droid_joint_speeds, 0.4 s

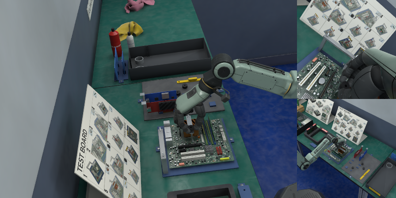R joints -5 7 106 4 -77 -7, 608 82 82, -1 0 -100, 98 21 -1, 14, tips 20 38 148, 31 70 150, 8 72 150, -14 52 67. Torso joints 709. Base. Camera 490 1070 991, 20 -77 -61, -98 -16 -12

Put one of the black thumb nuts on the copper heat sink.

[0.00, 0.00, -0.01, 0.00, 0.01, 0.00, 0.82, -0.005, -0.051, 0.012, 0.005, 0.031, 0.006, 0.000, 0.026, 0.006, 0.000, 0.000, 0.000, 0.000, 0.000, 0.000, 0.000]
